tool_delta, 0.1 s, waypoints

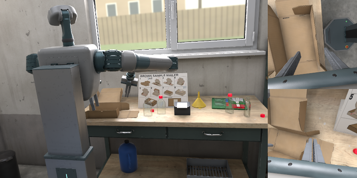R -100 545 1808, -24 92 32, 96 27 -6, 5. L -349 594 1722, 12 99 -4, -15 -2 -99, 87. Base. Camera 690, -2 26 96, 100 8 0

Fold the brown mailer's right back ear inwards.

R509508508500500500503 L466473471500517500500 B500501500
